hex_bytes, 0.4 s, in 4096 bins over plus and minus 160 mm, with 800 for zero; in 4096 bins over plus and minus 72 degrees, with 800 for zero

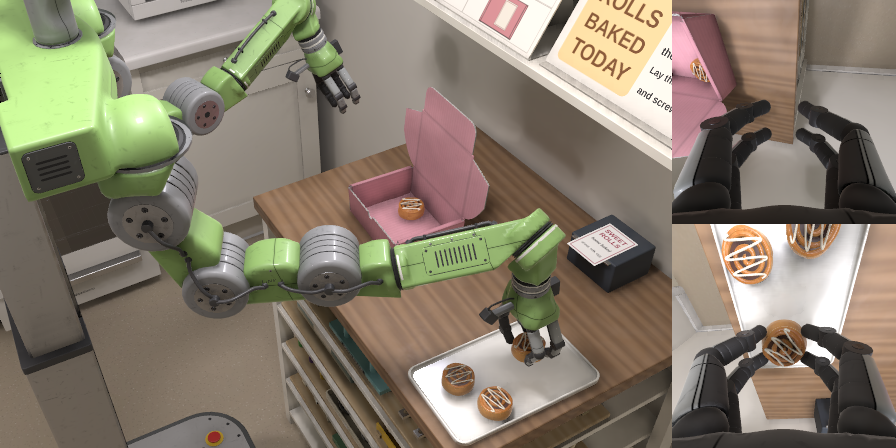R 295 1028 881, 11 99 5, -43 0 90, 37, tips 18 -26 146, 18 27 146, -18 27 146, -18 -27 146. L -13 941 1544, 39 92 -3, -42 21 88, 30, tips 19 23 146, 18 -23 147, -18 -23 146, -18 23 147. Base. Camera 1973, -2 65 76, 100 3 0

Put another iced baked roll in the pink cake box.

7DD8A47EE7FD7F7800B84800800800800800800800800800800800800800800800800800800C38800800800800800800800800800800800800800800800
